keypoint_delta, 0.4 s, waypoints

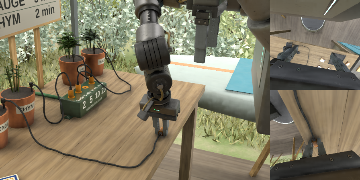R 94 546 986, 12 95 27, -93 0 37, 16. L 150 202 710, 0 100 0, -38 0 -93, 110. Camera 562, 1 39 92, 100 -2 0

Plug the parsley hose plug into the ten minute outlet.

R494450559449510430485510428 L500500500
